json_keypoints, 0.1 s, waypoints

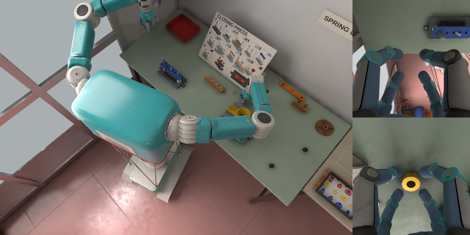R 474 -452 22, 1 0 -100, -95 32 -1, 38, tips 0 -26 123, 26 0 123, 0 26 123, -26 0 123. L 523 187 304, 0 0 -100, 43 -90 0, 36, tips 0 25 123, 25 0 123, 0 -25 123, -24 0 123. Base. Camera -244 -427 1258, 33 23 -92, 45 -89 -6
{"right": {"points": [473.2, -451.7, 141.9, 501.4, -460.9, 22.1, 446.4, -442.1, 21.7], "thumb": [0.0, -26.0, 123.4], "index": [25.7, 0.0, 123.0], "middle": [0.0, 25.6, 123.2], "ring": [-25.8, 0.0, 123.2]}, "left": {"points": [522.9, 186.1, 424.0, 534.6, 161.2, 303.8, 510.4, 211.8, 304.1], "thumb": [0.0, 24.6, 123.2], "index": [24.8, 0.0, 123.4], "middle": [0.0, -24.9, 123.2], "ring": [-24.5, 0.0, 123.3]}, "base": [0.0, 0.0, 0.000]}

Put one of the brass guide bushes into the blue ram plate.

{"right": {"points": [473.0, -451.8, 140.0, 496.0, -459.2, 20.1, 451.5, -444.0, 19.9], "thumb": [0.0, -19.5, 123.4], "index": [21.2, 0.0, 123.0], "middle": [0.0, 21.1, 123.3], "ring": [-21.3, 0.0, 123.3]}, "left": {"points": [523.0, 186.1, 423.9, 534.7, 161.2, 303.8, 510.4, 211.9, 304.0], "thumb": [0.0, 24.8, 123.5], "index": [24.9, 0.0, 123.7], "middle": [0.0, -25.1, 123.5], "ring": [-25.1, 0.0, 123.5]}, "base": [-1.0, 0.0, 0.000]}
